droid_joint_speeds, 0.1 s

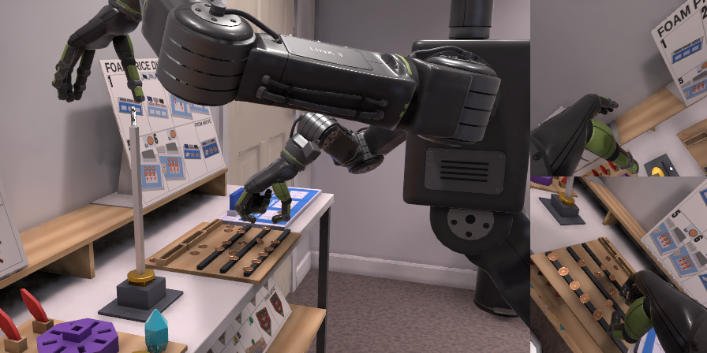R joints 45 36 -64 133 27 -92 59, 382 -68 47, 0 0 -100, 95 31 0, 17, tips 17 24 107, 17 70 108, 7 44 74, -10 40 66, -22 39 59. L joints 101 40 -71 91 71 -92 48, 563 191 324, 0 0 -100, -100 0 0, 96, tips 15 12 123, 21 -106 124, 4 -106 125, -13 -107 122, -28 -104 102. Torso joints 356. Base. Camera 45 958 395, 30 -93 -22, -95 -31 1

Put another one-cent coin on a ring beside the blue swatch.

[0.11, -0.95, -0.37, -0.33, -0.52, -0.77, 0.62, 0.81, 0.000, 0.000, 0.000, 0.000, 0.000, 0.000, 0.000, 0.000, 0.000, 0.000, 0.000, 0.000, 0.000, 0.000, 0.000, 0.01, 0.00, 0.00, -0.01, 0.01, -0.01, 0.00, 0.00, 0.000, 0.000, 0.000, 0.000, 0.000, 0.000, 0.000, 0.000, 0.000, 0.000, 0.000, 0.000, 0.000, 0.000, 0.000, -0.006, 0.000, 0.000, 0.00]
